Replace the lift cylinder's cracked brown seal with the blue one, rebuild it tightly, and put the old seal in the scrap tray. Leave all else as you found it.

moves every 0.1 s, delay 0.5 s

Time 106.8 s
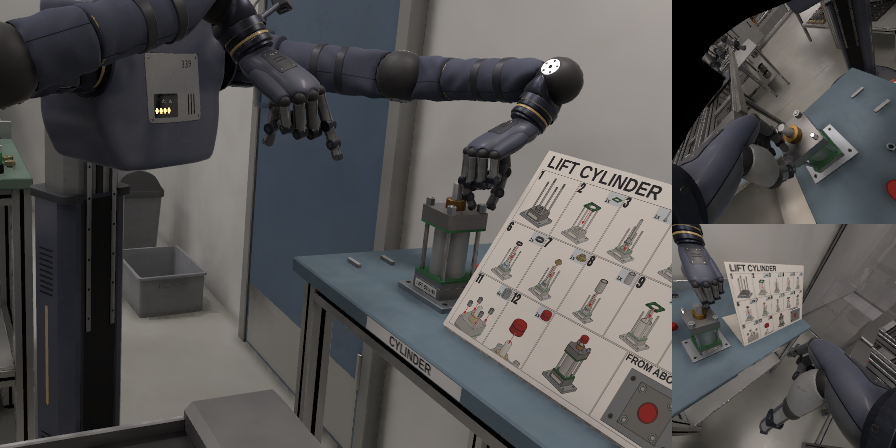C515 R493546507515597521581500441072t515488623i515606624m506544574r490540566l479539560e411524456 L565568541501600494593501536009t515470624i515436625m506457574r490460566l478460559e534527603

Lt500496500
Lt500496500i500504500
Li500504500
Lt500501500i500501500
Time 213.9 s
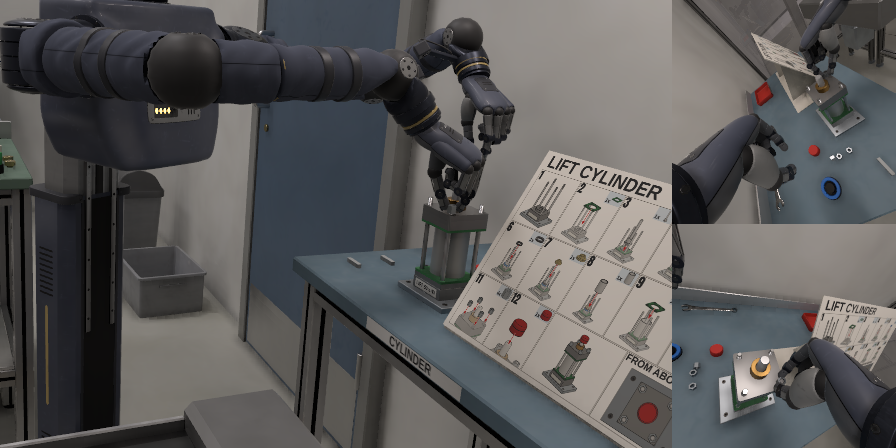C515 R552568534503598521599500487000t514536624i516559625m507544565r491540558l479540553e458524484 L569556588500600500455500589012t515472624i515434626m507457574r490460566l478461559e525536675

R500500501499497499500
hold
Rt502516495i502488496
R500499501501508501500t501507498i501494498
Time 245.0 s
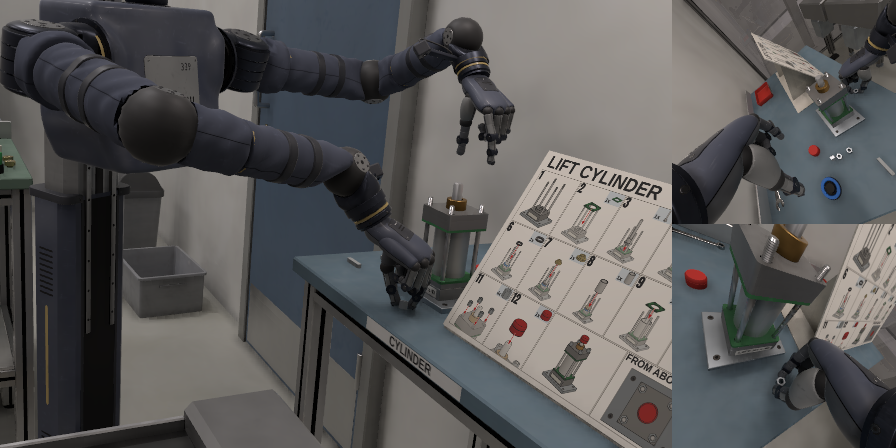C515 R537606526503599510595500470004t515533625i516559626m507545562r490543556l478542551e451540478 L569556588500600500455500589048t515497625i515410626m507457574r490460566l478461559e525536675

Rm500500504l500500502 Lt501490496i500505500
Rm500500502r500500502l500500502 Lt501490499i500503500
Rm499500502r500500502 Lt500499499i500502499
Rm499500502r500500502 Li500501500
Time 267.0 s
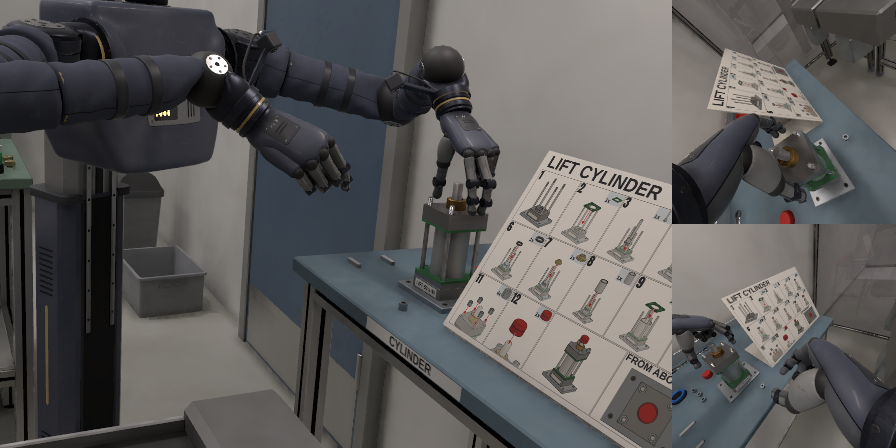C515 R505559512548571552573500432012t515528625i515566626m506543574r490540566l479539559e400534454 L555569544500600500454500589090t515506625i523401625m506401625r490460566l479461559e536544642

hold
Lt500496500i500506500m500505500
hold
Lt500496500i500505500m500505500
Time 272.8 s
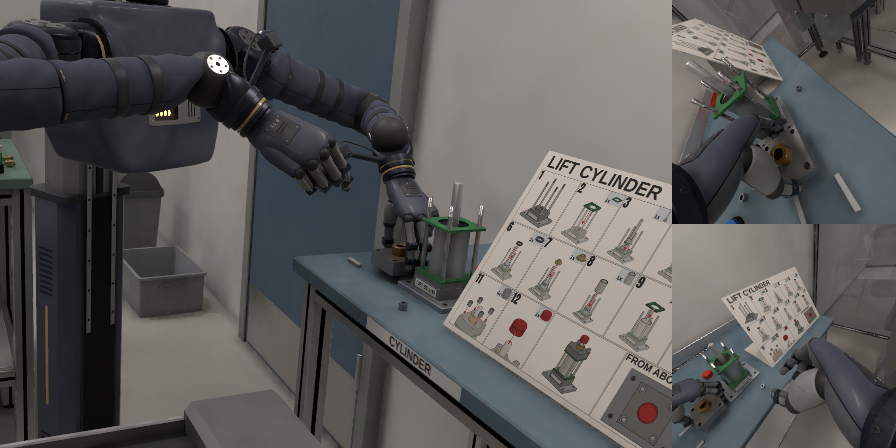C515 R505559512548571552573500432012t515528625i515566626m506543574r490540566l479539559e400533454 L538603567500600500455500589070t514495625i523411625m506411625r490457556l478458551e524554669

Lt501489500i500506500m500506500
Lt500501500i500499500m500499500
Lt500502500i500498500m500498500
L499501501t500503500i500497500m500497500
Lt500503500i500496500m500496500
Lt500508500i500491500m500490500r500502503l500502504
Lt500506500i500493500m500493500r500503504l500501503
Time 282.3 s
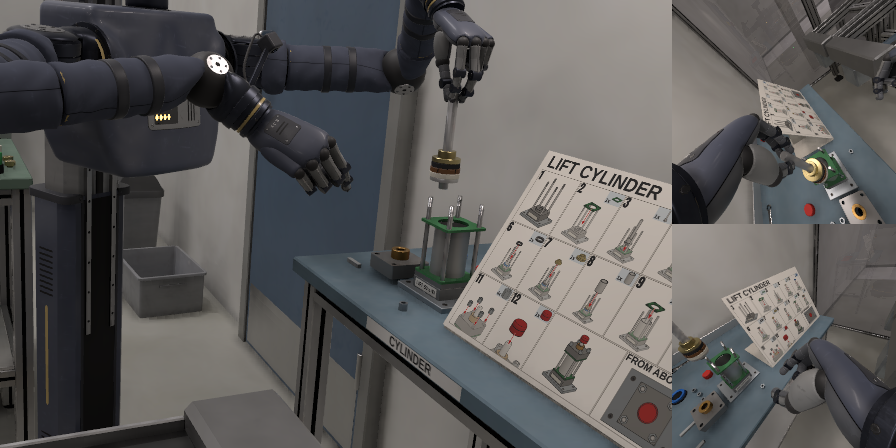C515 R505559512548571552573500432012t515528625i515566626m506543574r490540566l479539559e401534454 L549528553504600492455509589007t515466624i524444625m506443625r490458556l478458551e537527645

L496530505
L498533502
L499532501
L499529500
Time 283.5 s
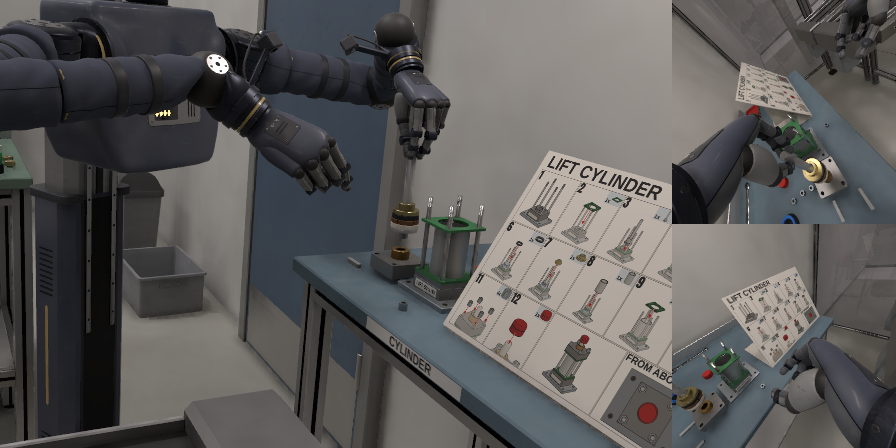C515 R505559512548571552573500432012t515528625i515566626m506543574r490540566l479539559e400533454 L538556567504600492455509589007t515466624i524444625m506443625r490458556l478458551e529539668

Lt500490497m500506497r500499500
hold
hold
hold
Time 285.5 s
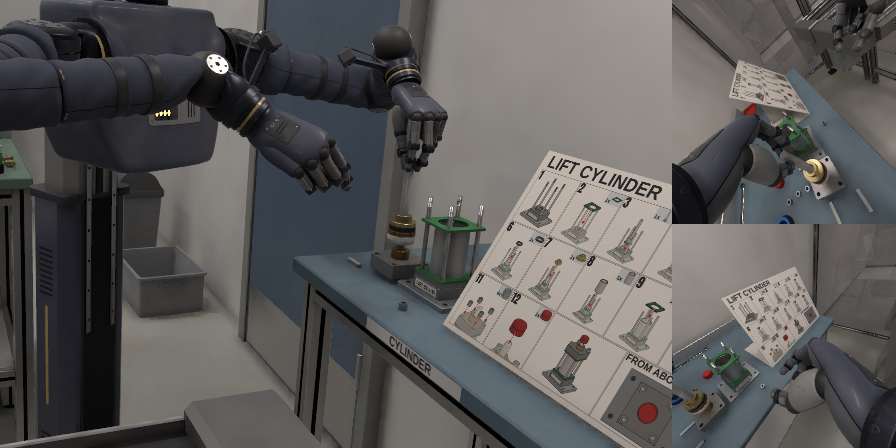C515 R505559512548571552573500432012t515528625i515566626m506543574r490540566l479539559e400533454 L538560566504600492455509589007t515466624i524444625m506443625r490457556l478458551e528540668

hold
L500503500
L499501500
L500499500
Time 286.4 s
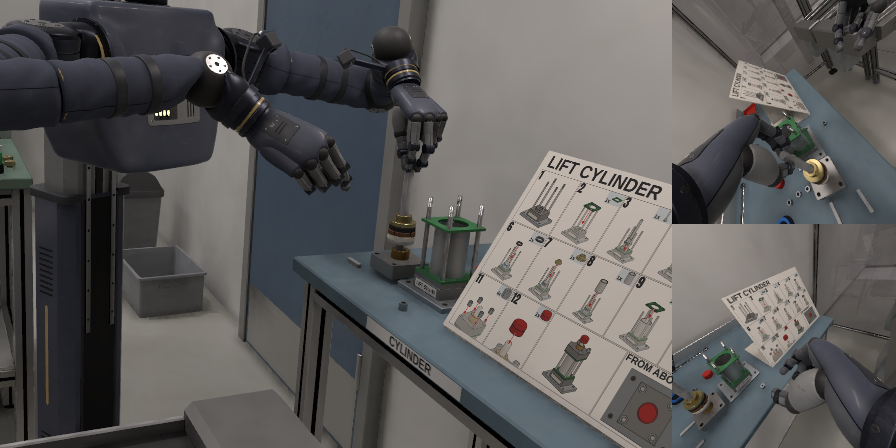C515 R505559512548571552573500432012t515528625i515566626m506543574r490540566l479539559e400533454 L538560566504600492455509589007t515466624i524444625m506444625r490457556l478458551e528540668

L500494500
L500496500
hold
hold
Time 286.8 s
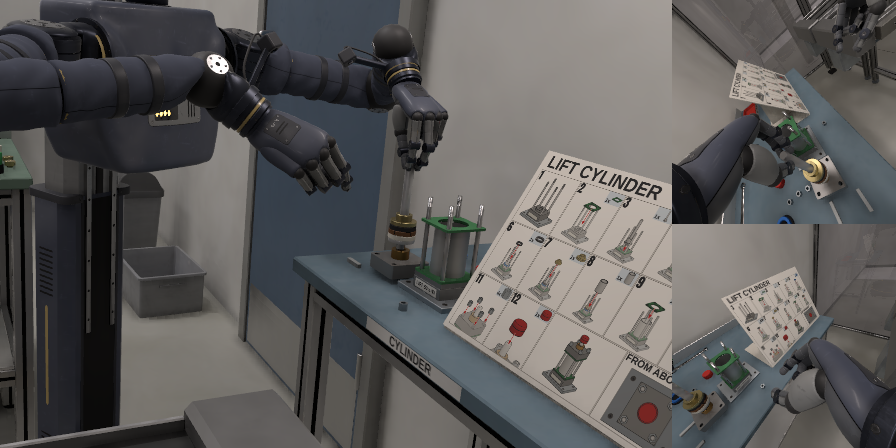C515 R505559512548571552573500432012t515528625i515566626m506543574r490540566l479539559e400533454 L538559567504600492455509589007t515466624i524444625m506443625r490457556l478458551e529540668

hold
hold
hold
hold
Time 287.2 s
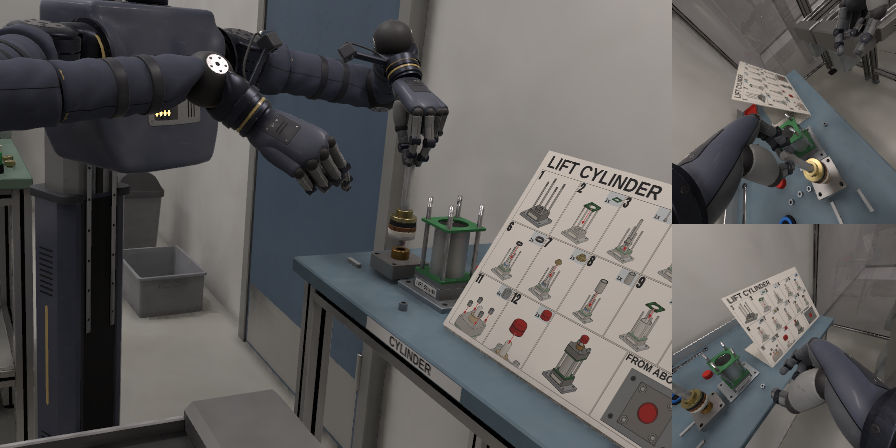C515 R505559512548571552573500432012t515528625i515566626m506543574r490540566l479539559e400533454 L538557566504600492455509589007t515466624i524444625m506443625r490457556l478458551e529539668

hold
hold
hold
L499500501
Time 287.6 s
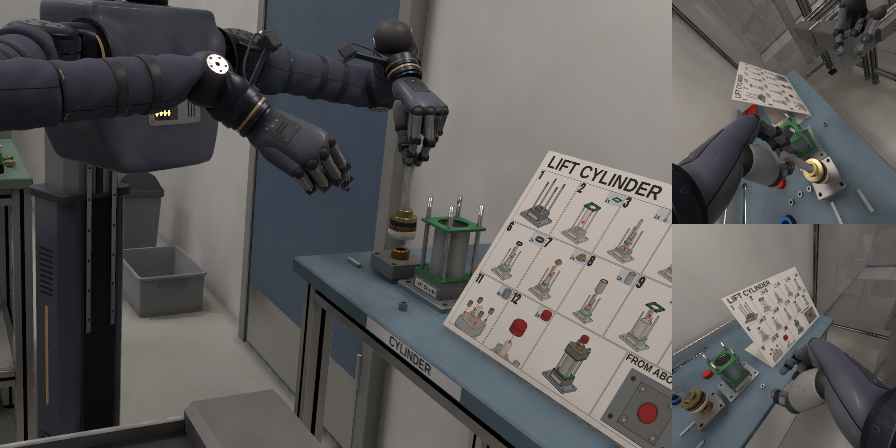C515 R505559512548571552573500432012t515528625i515566626m506543574r490540566l479539559e400533454 L538557566504600492455509589007t515466624i524444625m506443625r490457556l478458551e529539668

L499502501
L500502500
L500501500
L500501500
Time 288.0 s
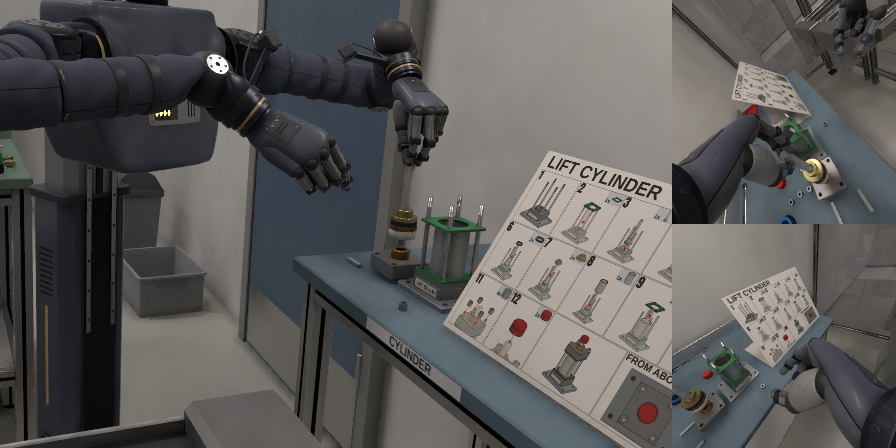C515 R505559512548571552573500432012t515528625i515566626m506543574r490540566l479539559e400533454 L538557566504600492455509589007t515466624i524444625m506443625r490457556l478458551e529539668

L499501501
L499501501e499497503
L499501500
L500501500
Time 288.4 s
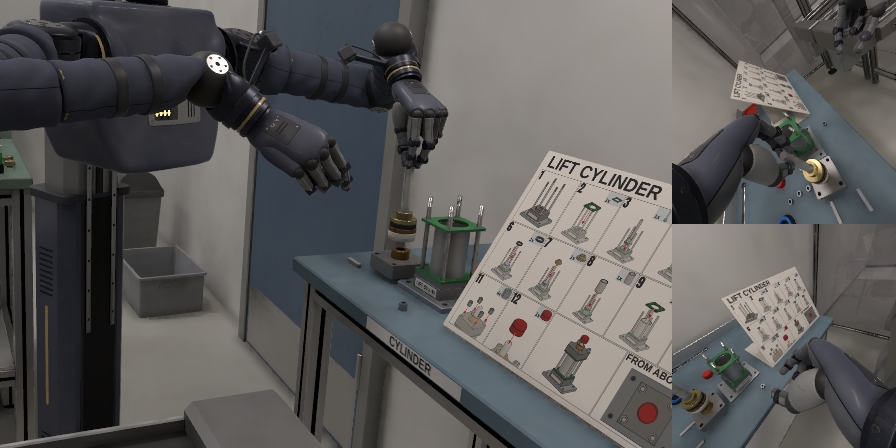C515 R505559512548571552573500432012t515528625i515566626m506543574r490540566l479539559e400533454 L538559567504600492455509589007t515466624i524444625m506443625r490457556l478458551e529540668

L500502500
L500503500t501489497i499503499
L499503500
hold
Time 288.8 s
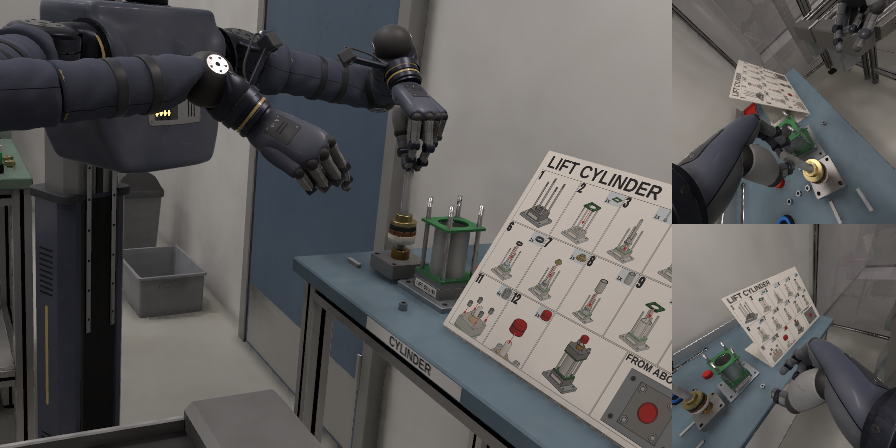C515 R505559512548571552573500432012t515528625i515566626m506543574r490540566l479539559e400533454 L538560567504600492455509589007t515466624i524444625m506443625r490457556l478458551e528539669

hold
hold
L500501501
L500503501
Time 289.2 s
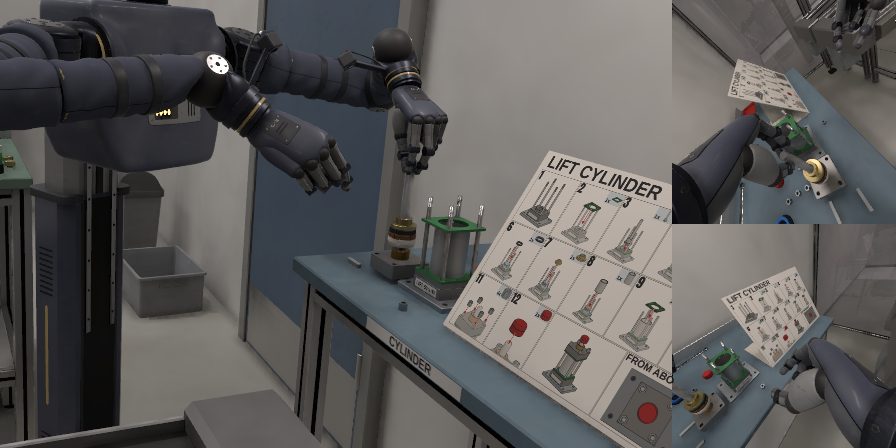C515 R505559512548571552573500432012t515528625i515566626m506543574r490540566l479539559e400533454 L538562567504600492455509589007t515466624i524444625m506443625r490457556l478458551e528540669

L500503501
L500502501
L500501501
hold
hold
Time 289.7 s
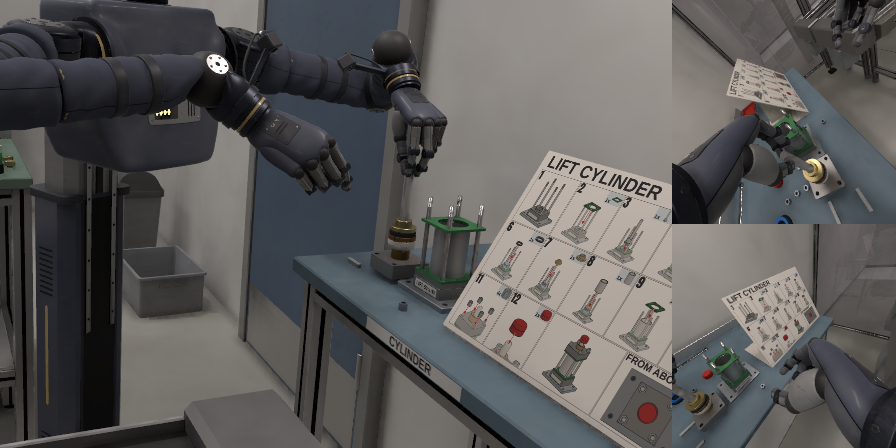C515 R505559512548571552573500432012t515528625i515566626m506543574r490540566l479539559e400533454 L538563567504600492455509589007t515466624i524444625m506443625r490457556l478458551e528540670

R506505511501501500500t500497500i500502500
R513512522502501499500t500489500i500511500
R520518532502501498500t500481500i500519500
R523521539502502498500e547521511
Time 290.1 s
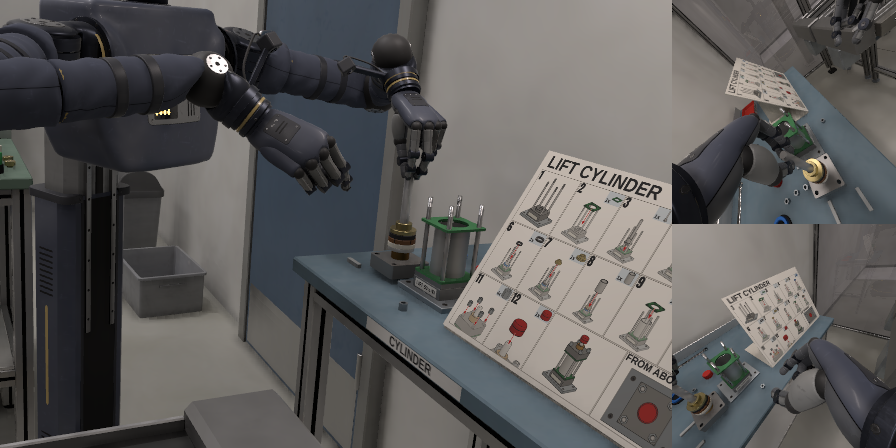C515 R505559512548571552573500432012t515528625i515566626m506543574r490540566l479539559e400533454 L538563567504600492455509589007t515465624i524444625m506443625r490457556l478458551e527540670

R524522542502503498500e551522516
R524521542501503497500i500502499
R524522542502502497500
R524522541502502498500e542525528
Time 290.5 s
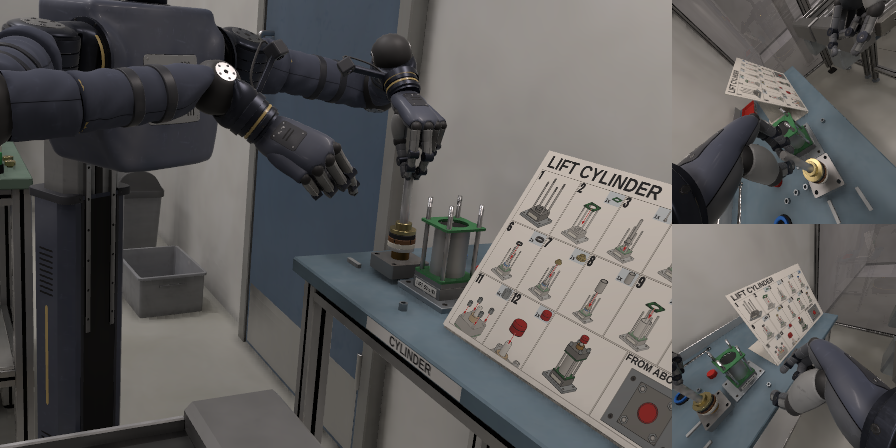C515 R510563521550569553573500431027t515518625i515576626m506544574r490540566l479539559e411538456 L538563567504600492455509589007t515465624i524444625m506443625r490457556l478458551e527540670

R524522541502502498500e540523532
R523521540502502498500e535523533
R520519535502502498500e527520530
R515514527501502498500e520515525
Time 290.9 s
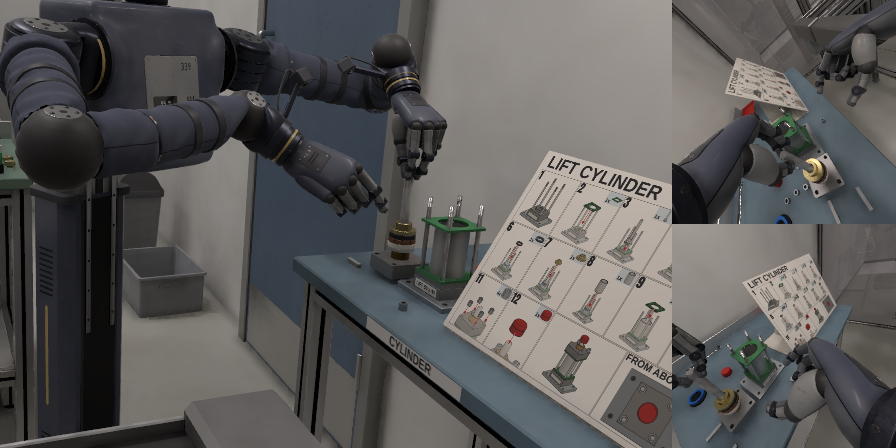C515 R519572537553566553570500429040t515509625i515585626m506544574r490540566l479539559e427546463 L538563567504600492455509589007t515465624i524444625m506443625r490457556l478458551e527541670

R509509517e512509516
R505505508
R502502502
hold
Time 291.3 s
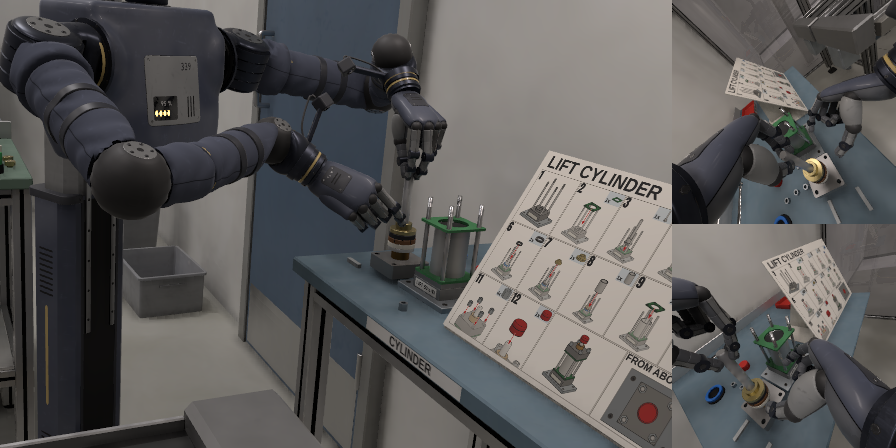C515 R529582557557563553568500427041t515508625i515585625m506544574r490540566l479539559e446559480 L538563567504600492455509589007t515465624i524444625m506443625r490457556l478458551e527541670

hold
hold
hold
R504503503
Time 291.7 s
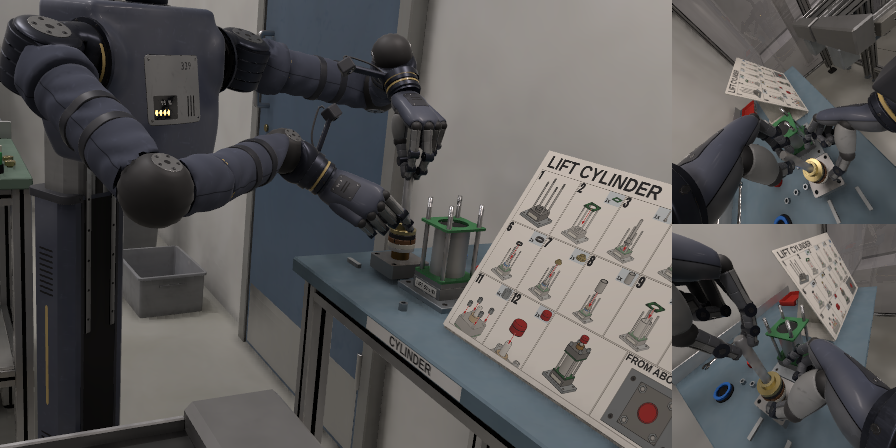C515 R532585562558562553567500426041t515508625i515585625m506544574r490540566l479539559e449561485 L538563567504600492455509589007t515465624i524444625m506443625r490457556l478458551e527540670

R507507506
R508508507
R508508507
R506507506
R505505504
R503503502
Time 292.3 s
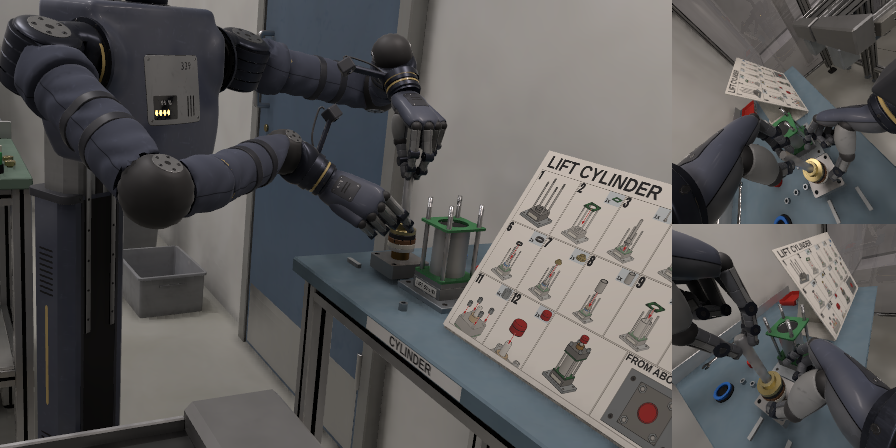C515 R533586563558562553567500426041t515508625i515585625m506544574r490540566l479539559e450562486 L538563567504600492455509589007t515465624i524444625m506443625r490457556l478458551e527540670

R502502502
Re502498500
R500500500
hold
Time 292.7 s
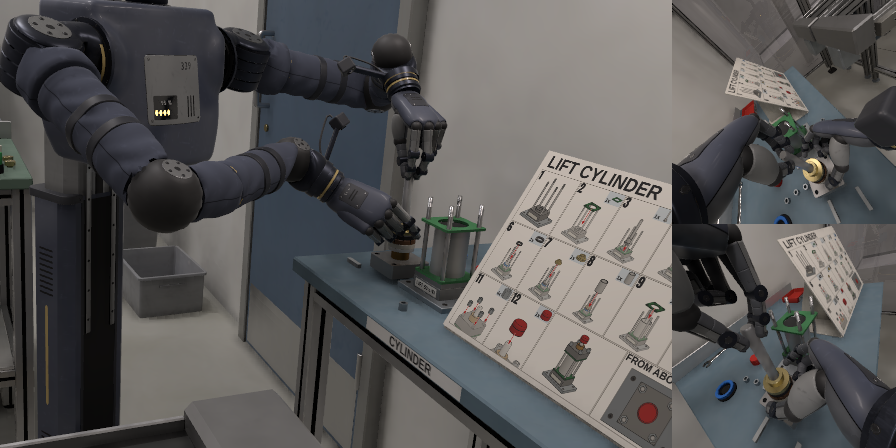C515 R536589565558562553567500426041t515508625i515585625m506544574r490540566l479539559e452564489 L538563567504600492455509589007t515465624i524444625m506443625r490457556l478458551e527540670

hold
Rt500504500i500495500
Rt500505500
Ri500495500
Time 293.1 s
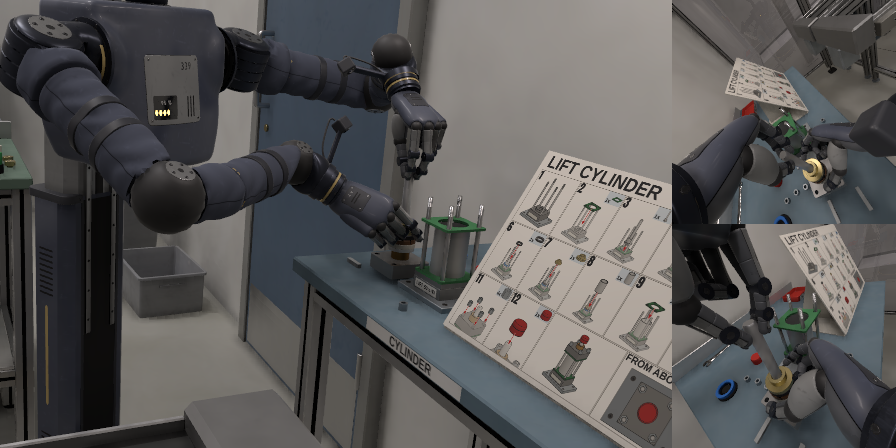C515 R537590566558562553567500426041t515508625i515585625m506544574r490540566l479539559e452564490 L538563567504600492455509589007t515465624i524444625m506443625r490457556l478458551e527541670

Rt500504500i500495500
Rt500503500i500495500
Rt500503500i500495500
Rt500504500i500496500
Rt500504500i499500500
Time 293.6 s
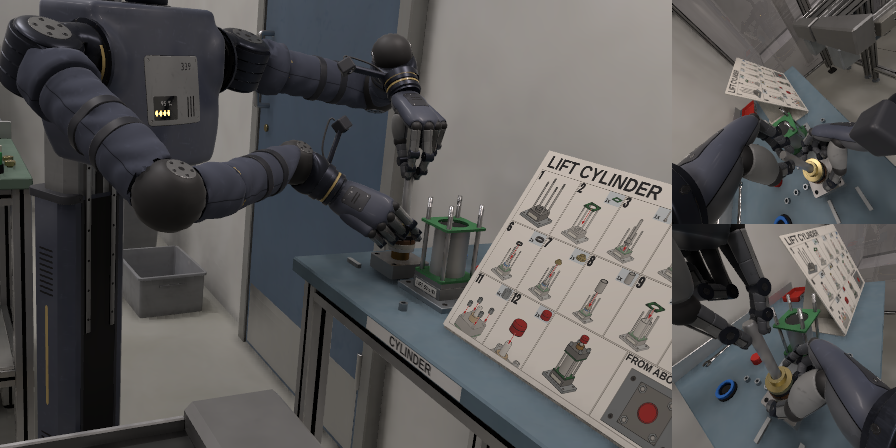C515 R537590566558562553567500426036t515511625i515581625m506544574r490540566l479539559e452564490 L538563567504600492455509589007t515465624i524444625m506443625r490457556l478458551e527541670

Rt500504500
Rt500501500i500499500
Rt500508499i501490499m500500499r500500499l500500499
Rt501516496i502481496m500500497r500500497l500500497
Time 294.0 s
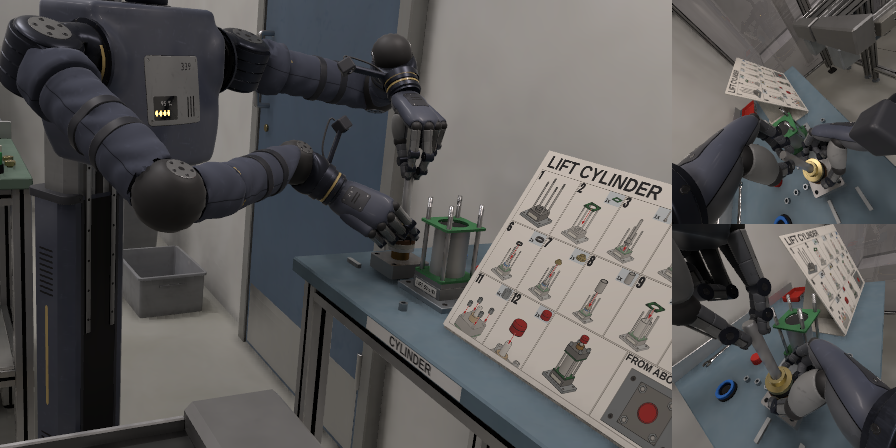C515 R537589566558562553567500426029t515515625i515576625m506544574r490540566l479539559e452564490 L538563567504600492455509589007t515465624i524444625m506443625r490457556l478458551e527541670

Rt502523494i503476494
Rm500500497r500500497
Rt502522495i503476494m500500497r500500497l501501498
Rm500500497l501501498
Rm500500497r500500497l501501498
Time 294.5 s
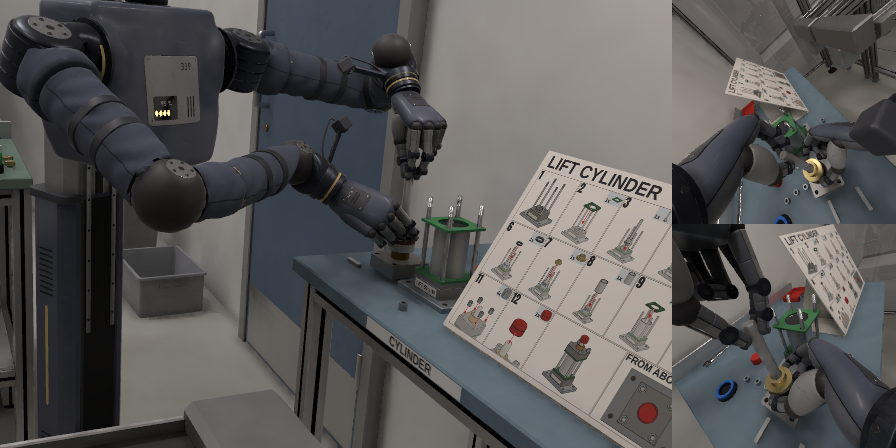C515 R537589566558562553567500426025t515519625i515574625m506544574r490540566l479539559e452564490 L538563567504600492455509589007t515465624i524444625m506443625r490457556l478458551e527541670

Rm500500497l500500498
R500497500m500500497r500501497l500500498
R500495500
R499493500m500500497r500501498l500501498
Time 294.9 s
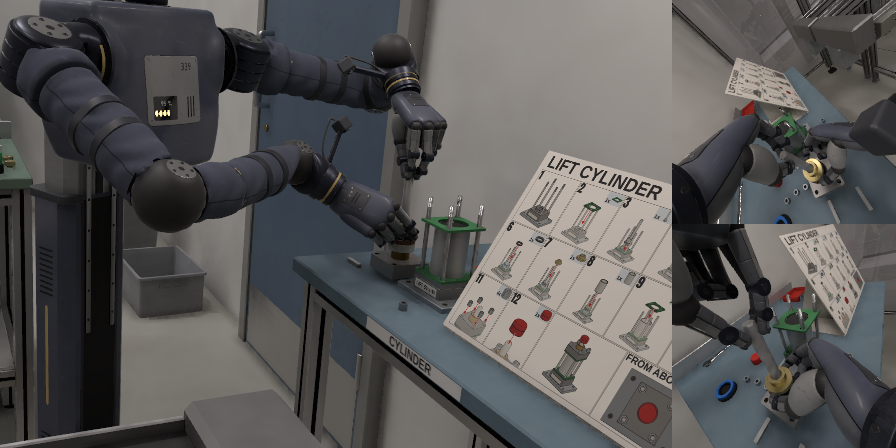C515 R537590566558562553567500426023t515520624i516574625m506544569r490540561l479540555e452564490 L538563567504600492455509589007t515465624i524444625m506443625r490457556l478458551e527541670

R499493501
R500492501501500499500
R499495500m500501499r500501499 L499501500
hold
hold
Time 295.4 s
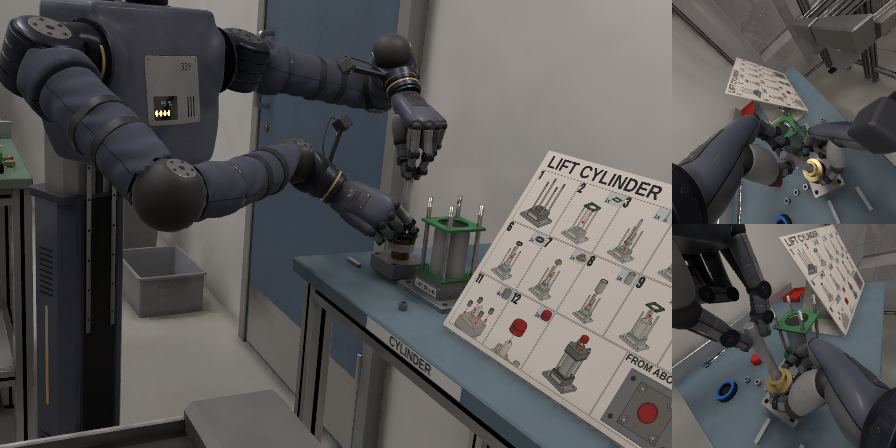C515 R537589566558562553567500426022t515521624i516572625m506544565r490541558l479541553e452563490 L538563567504600492455509589007t515465624i524444625m506443625r490457556l478458551e527541670

Rt503520495i502479494r499501499 L500502500t500493498i500503499m500505498
Rt503518496i502481495l500500499 Lt500497499i500501499m500502499
Rt502516497i502483496 Lt500501500i500499500m500499500
Rt502515497i502484496 Lt500502500i500497500m500498500
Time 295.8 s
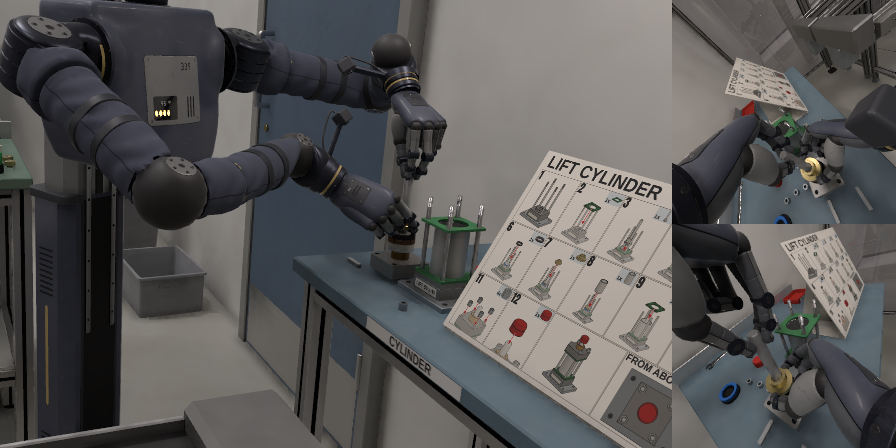C515 R537586566558561553567500426022t514521624i516573625m506544563r490542557l478541552e453563490 L538563567504600492455509589007t515465624i524444625m506443625r490457556l478458551e527541670

Rt501514497i502485496 Lt500503500i500496500m500497500
Ri501486497 Lt500504500i500496500m500496500
Rt501513497i502486497 Lt500508500i500491500m500490500r500501502l500502504
Rt501513498 Lt500506500m500492500r500502506l500501503
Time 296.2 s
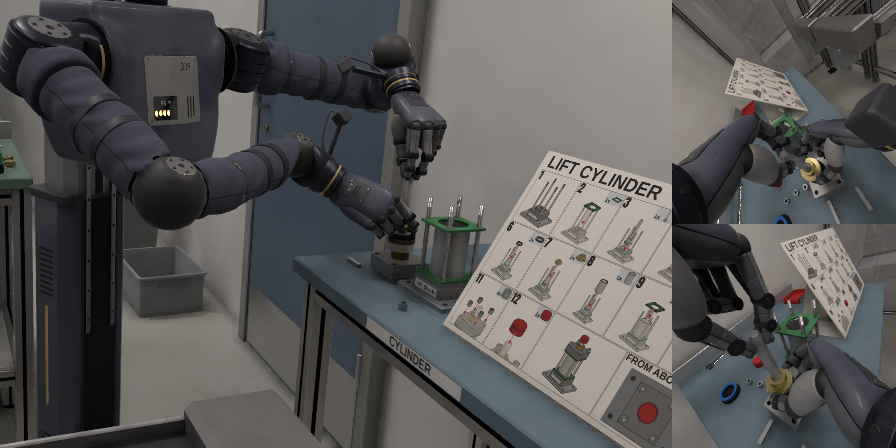C515 R537586566558561553567500426023t515521624i515573625m506545563r490543556l478542551e453563490 L538563567504600492455509589008t515466624i524443625m506443625r490457556l478458551e527541670

Ri502487498 Lr500501504l501502506
Rt501512498 Ll501501504
Lr500500502l500500503
Ll500500502
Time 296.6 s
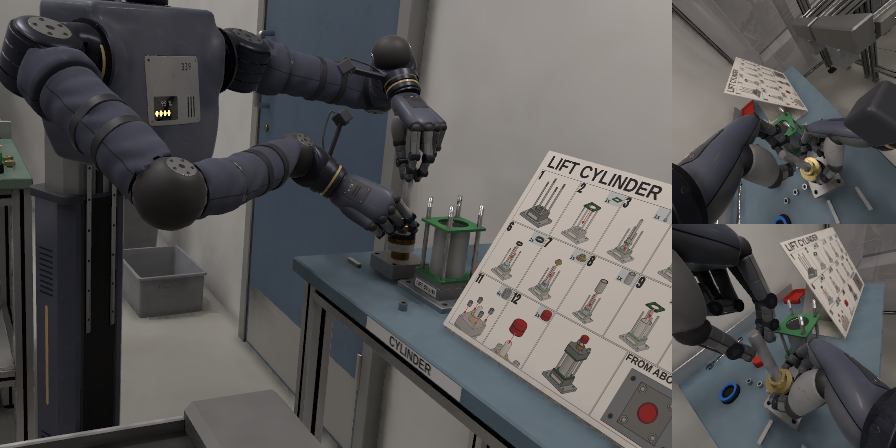C515 R537586566558561553567500426023t515520624i515573625m506545563r490543556l478541551e453563489 L538564567504600492455509589015t515469624i524440625m506440625r490457556l478458551e527541670

L501498501501500501500r500500502
L504488502504499503500r500500502
L508479506505497507500r500500502l501500501
L522484518498492513500
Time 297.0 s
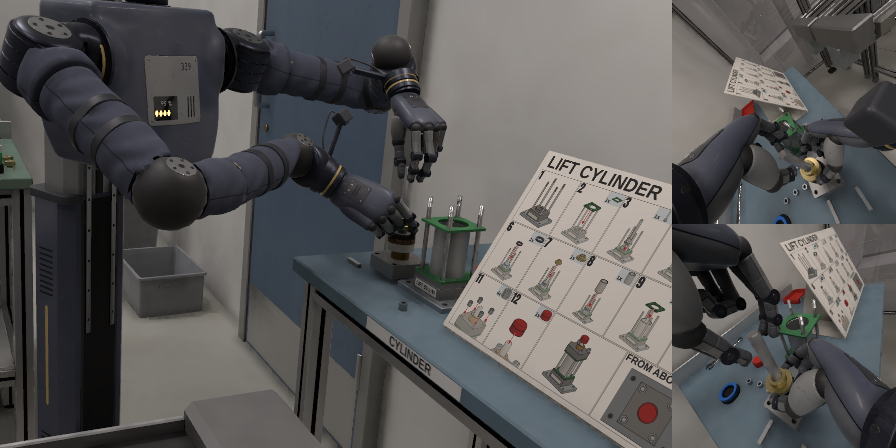C515 R537586566558561553567500426023t515520624i515573625m506545563r490543556l478541551e453563490 L538564567504600492455509589028t515475624i524432625m506432625r490459561l479461557e527541670

R500499500 L536495532491488518500r500501502
R500493501 L543502541487485520500
R500487502 L543503541486485519500
R499482500e505488499 L536502533488487515500
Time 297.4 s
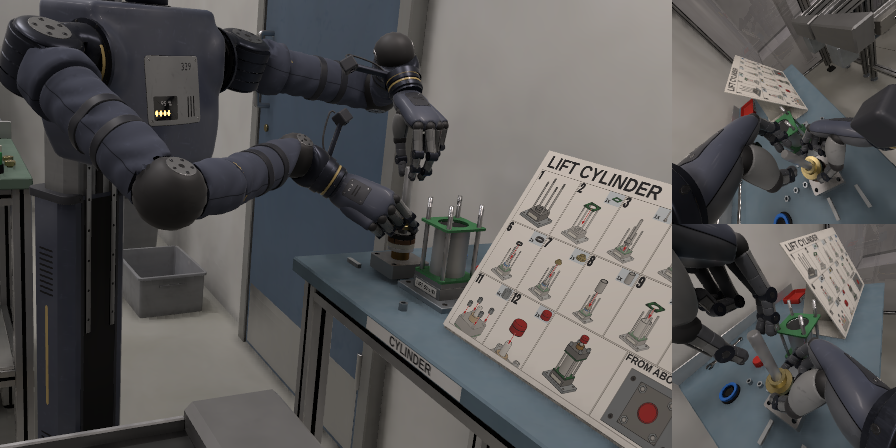C515 R537586566558561553567500426023t515520624i515573626m506545563r490543556l478541551e453563490 L539562568502600495454506589028t515475624i524432625m506432625r490459563l478461559e528540669

R499478499e506485498 L527501524491490512500
R500476499e506486498 L517501516495493508500
R500476500e505489499 L509501509498496504500
R500476500e505488499 L504500504
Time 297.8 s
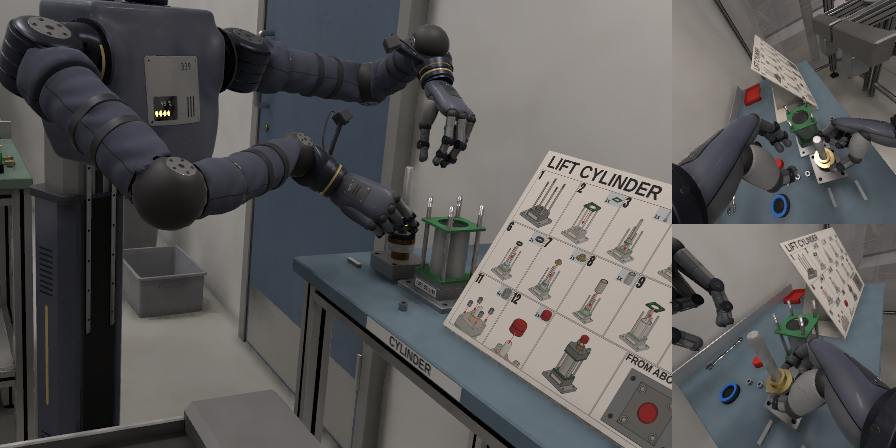C515 R537585566558561553567500426023t515520624i515573626m506545563r490543556l478541551e453563489 L551558580480596483440502580028t515475624i524432625m506432625r490460566l479461559e522538680

R500476500e505486499
R499476500 L499500499500500500500
R499475500
R499477500
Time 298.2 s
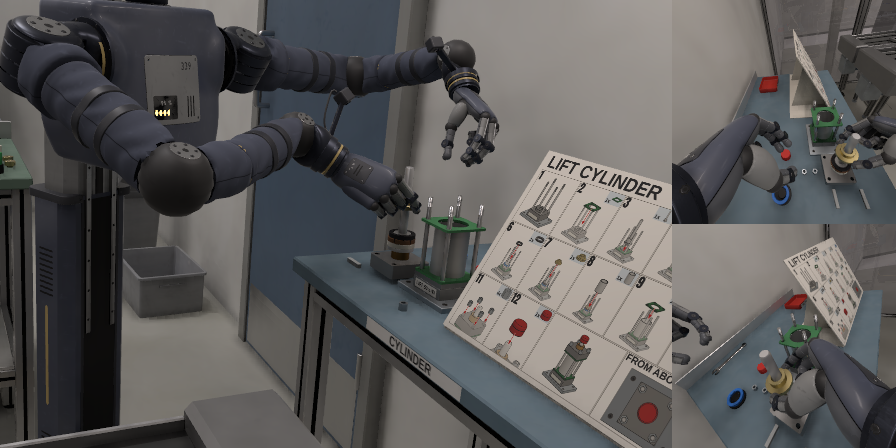C515 R537576566558561553567500426023t515520624i515573626m506545563r490543556l478541551e455557489 L562559591467587465428500569028t515475624i524432625m506432625r490460566l479461559e515535688

R500477498
R499480487e497486491
R497484473e487488481
R496491460e476494473
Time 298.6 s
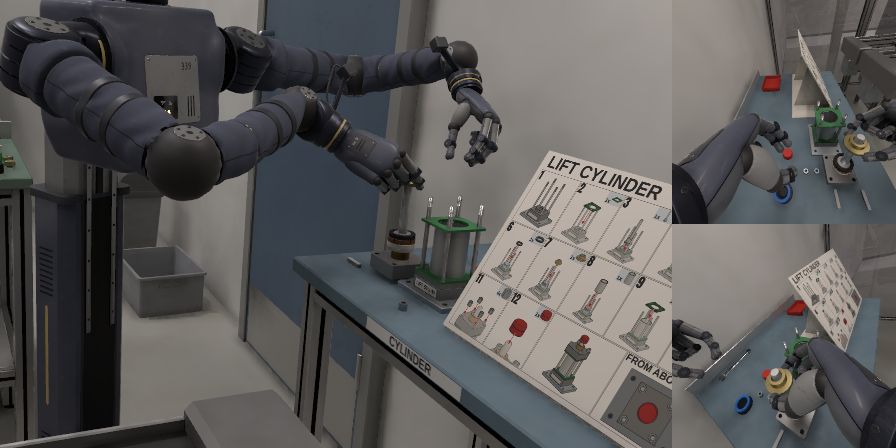C515 R537566566558561553567500426023t515520624i515573626m506545563r490543556l478541551e457552488 L563559592466587464427500568028t515475624i524432625m506432625r490460566l479461559e515535688

R495497452e468498469
R494500449e465499470
R494499449e463499472
R495501450e463497475
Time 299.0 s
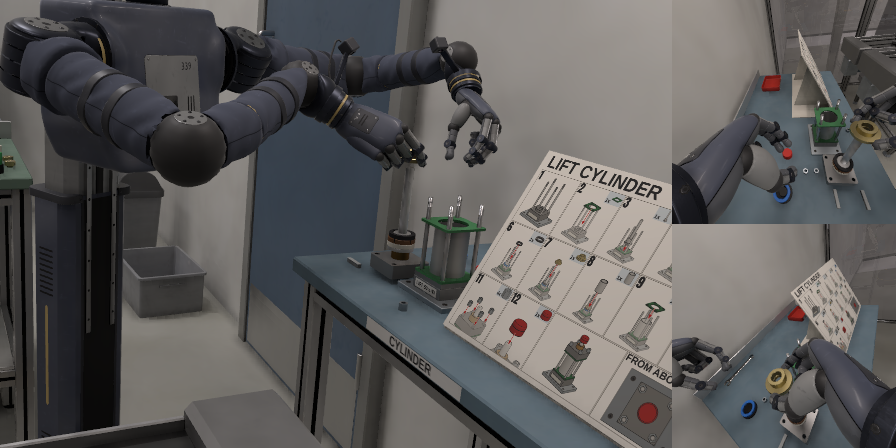C515 R537556563558562553567500426023t515520624i515573626m506545563r490543556l478541551e456546484 L563559592466587464427500568028t515475624i524432625m506432625r490460566l479461559e515535688

R495505451
R495517457
R496531466
R498542481
